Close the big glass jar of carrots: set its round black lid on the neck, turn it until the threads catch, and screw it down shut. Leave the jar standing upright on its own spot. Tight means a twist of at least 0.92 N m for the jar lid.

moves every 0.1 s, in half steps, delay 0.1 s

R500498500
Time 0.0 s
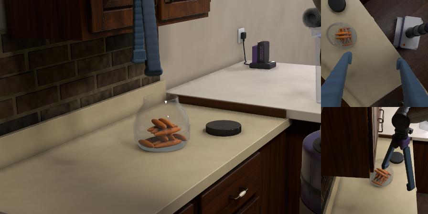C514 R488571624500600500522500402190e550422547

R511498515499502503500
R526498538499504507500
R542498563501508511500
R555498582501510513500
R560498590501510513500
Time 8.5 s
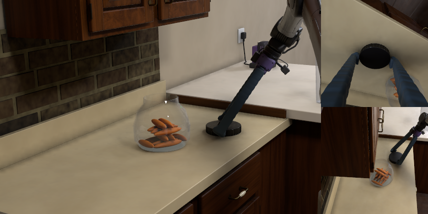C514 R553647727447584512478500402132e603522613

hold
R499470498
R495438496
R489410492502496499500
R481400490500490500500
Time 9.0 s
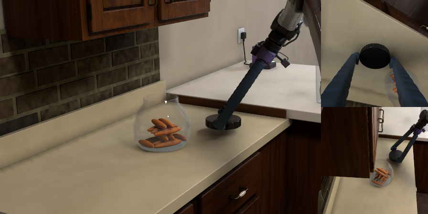C514 R553638726447584512478500402132e603519611

R472396483498484501500
R465400478498482501500
R452406472499480503500
R442412466499480503500
R434424459499482503500
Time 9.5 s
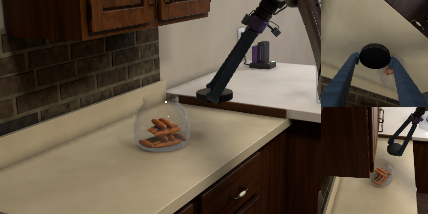C514 R543611721446584504493501400132e599515609

R425436452499482503500
R419450449498482501500
R413462448498480501500
R410474445498480501500
R409482443499482503500
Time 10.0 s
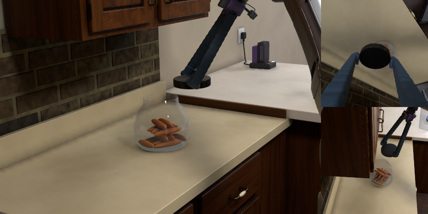C514 R521597707447585495510500401132e588511606

R409490443499482503500
R411496444499482503500
R424500453498484501500
R441502464498488501500
R469500481
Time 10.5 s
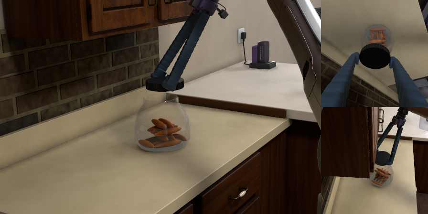C514 R498596693448585486526500403132e575509602

R492498493499498503500
hold
hold
R503516498
R506534499
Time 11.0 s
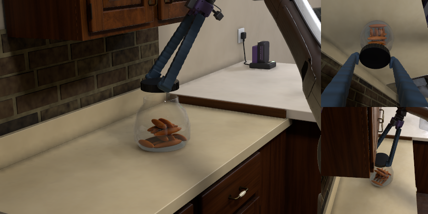C514 R495596692448584485528500404132e573509602

R504544500
R502542499
R500536500
R502528499
R502514499
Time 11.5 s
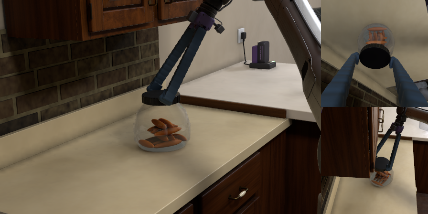C514 R496608692447584485528500404132e573510603

hold
hold
R500510500500510500500
R501514502500520500500
R501516502502530499500
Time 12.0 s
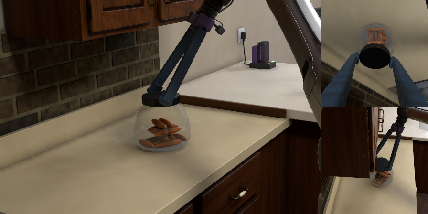C514 R496608692446583487523500403132e573508601

R501518502501536497500
R501518502501538497500
R501518502499538498500
R501516502498538497500
R503516501498538497500
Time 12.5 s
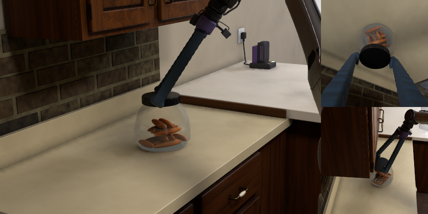C514 R496608692445583507488501401132e576491586

R503516501498538497500
R503516501497538499500
R503516501497538499500
R503516501497538499500
R503516501497538499500
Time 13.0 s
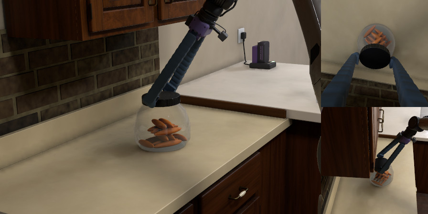C514 R496608693451583526453501412132e574479572

R504516500497538499500
R504516500497538499500
R504516500497538499500
R504516500497534499500
R503516498498532501500
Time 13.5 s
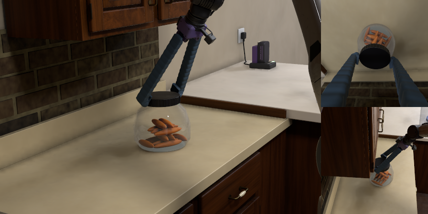C514 R497609694464584542425501434132e569473561

R503516498498530501500
R503516498498528501500
R503516496498528501500
R501516497498528501500
R500516496498528501500
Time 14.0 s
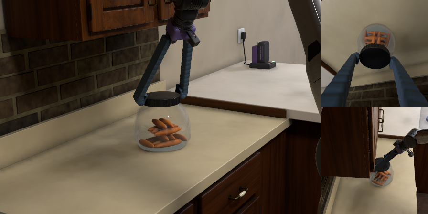C514 R497609695477583550409501458132e564472556

R500516496497528502500
R500516496497530502500
R500516496498532501500
R500512496498530501500
R500508496498526501500
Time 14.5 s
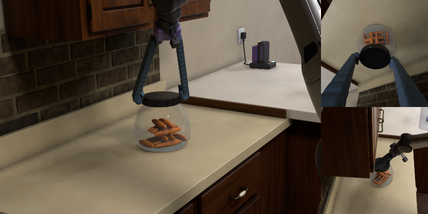C514 R498609694494584555401501488132e556474555

R501502497499516503500
R500498496499506503532
hold
hold
hold
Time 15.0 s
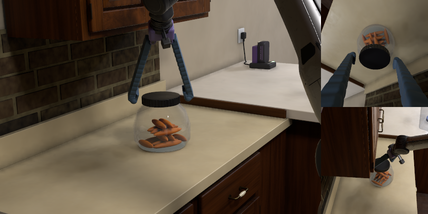C514 R498609694497584554400500495164e554474555

R501496502500500500500
R500496500500492500500
R497496499500482500500
R499496498500472500500
R499498498500466500500
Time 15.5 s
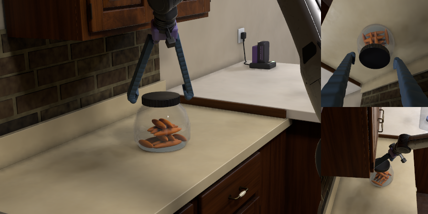C514 R498608694492584554401500485164e556473554

R500498500500468500500
R500496500498470501500
R498498501498470501500
R500498500500470500500
R500498500500470500500
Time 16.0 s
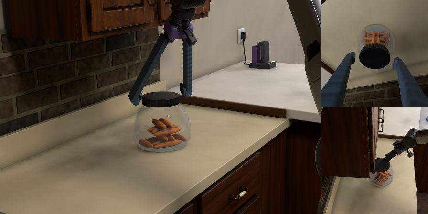C514 R497608694477584549410500457164e563471555

R500498500500468500500
R500500500500468500500
R499498498501466502500
R498498497498464501500
R497498499498464501500
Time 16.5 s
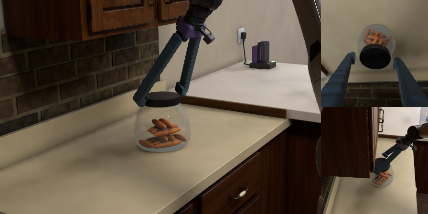C514 R497608693463584540427500431164e569473560

R497498499500462500500
R499498498501462502500
R501498497501462502500
R499500498500462500500
R499498498500464500500
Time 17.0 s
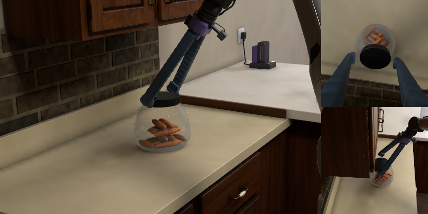C514 R496608693451584522460500409164e574480573

R499500498499464503500
R501498497499462503500
R499498498501462502500
R498498497500464500500
R498498497498464501500
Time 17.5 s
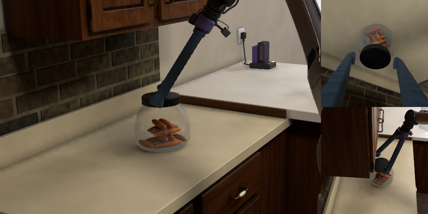C514 R496608692446584505491500400164e575489584

R499502498499464503500
R499502498499464503500
R498498497501464502500
R499500498501466502500
R501500497499472503500
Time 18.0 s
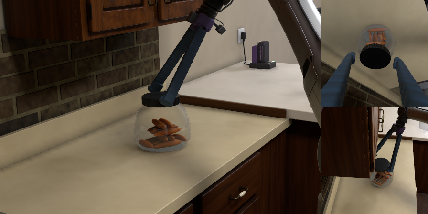C514 R496608691448584487525500403164e573505599

R502498499498482501500
hold
hold
hold
hold
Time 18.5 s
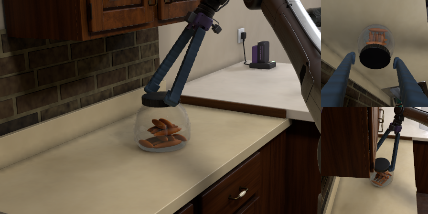C514 R496608691450584480536500407164e571516606

hold
R496498497501500502492
R494500494500500500460
R497498495500500500460
R499500498500500500460
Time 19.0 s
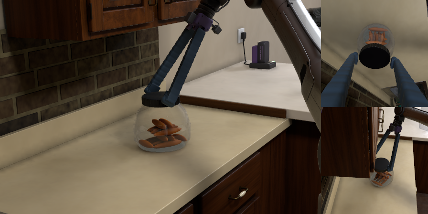C514 R496608690449584481536500407132e572515606

R500500500500500500490
R500500500500502500490
R500506500500508500490
R498512501500518500500
R498516501500530500500
